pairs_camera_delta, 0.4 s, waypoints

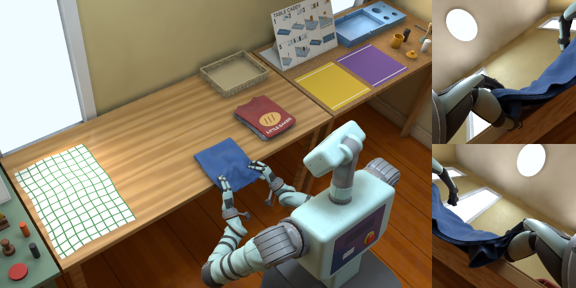R 146 93 1949, -84 -36 41, -1 -74 -67, 2, tips 13 27 105, 21 41 105, 4 43 106. L 20 159 1880, -40 -62 68, 0 74 68, 58, tips 13 -2 104, 18 -73 105, 4 -74 105. Base. Camera 1491, 6 -68 -73

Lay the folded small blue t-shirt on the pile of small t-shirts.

R: position x=+0 y=+0 z=+0 grip=-2 thumb thumb_x=+2 thumb_y=+25 thumb_z=-9 index index_x=-5 index_y=-12 index_z=-6 middle middle_x=+0 middle_y=-8 middle_z=-5 | L: position x=+0 y=+0 z=+0 rotation rx=+0.0 ry=-0.1 rz=+0.1 grip=-14 thumb thumb_x=+0 thumb_y=-8 thumb_z=+0 index index_x=+0 index_y=+8 index_z=+0 middle middle_x=+0 middle_y=+8 middle_z=+0 | base forward=+0 left=+0 turn_left=+0.0
